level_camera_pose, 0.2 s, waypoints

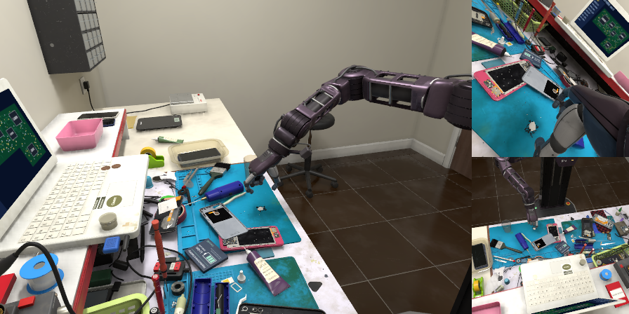R 60 458 716, 0 100 0, -95 0 -30, 36, tips 13 5 97, 13 71 95, 5 37 62, -8 34 55, -18 33 50. Camera 1281, -1 44 90, 100 3 0
R515614429500600500405500470036t500500500i500500500m500500500r500500500l500500500

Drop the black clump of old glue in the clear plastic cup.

R515619429500600500405500470028t500508497i500498499r500500499l501500500
